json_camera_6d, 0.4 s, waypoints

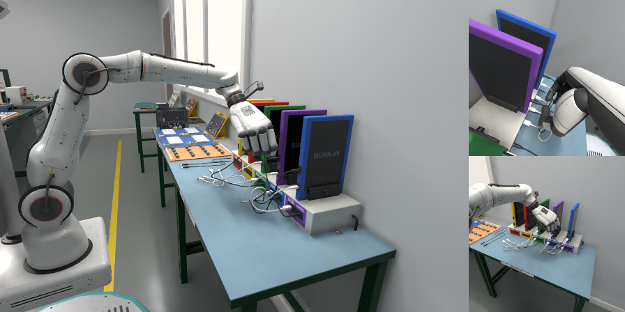R 106 2 875, 26 88 39, 36 29 -89, 4, tips 25 48 155, 26 85 157, 9 62 105, -14 57 94, -30 56 84. Base. Camera 452, 2 -95 -30
{"arm": {"position": [0.106, 0.002, 0.875], "rotation": [0.894, -0.376, 0.242, 0.361, 0.288, -0.887], "gripper": 0.004, "thumb": [0.025, 0.048, 0.155], "index": [0.026, 0.085, 0.157], "middle": [0.009, 0.062, 0.105], "ring": [-0.014, 0.057, 0.094], "little": [-0.030, 0.056, 0.084]}, "base": [0.000, 0.000, 0.000]}

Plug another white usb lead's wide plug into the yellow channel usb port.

{"arm": {"position": [0.063, -0.029, 0.882], "rotation": [0.782, -0.436, 0.445, 0.582, 0.255, -0.772], "gripper": 0.004, "thumb": [0.025, 0.048, 0.155], "index": [0.025, 0.085, 0.157], "middle": [0.009, 0.061, 0.105], "ring": [-0.014, 0.057, 0.094], "little": [-0.030, 0.056, 0.084]}, "base": [0.000, 0.000, 0.000]}
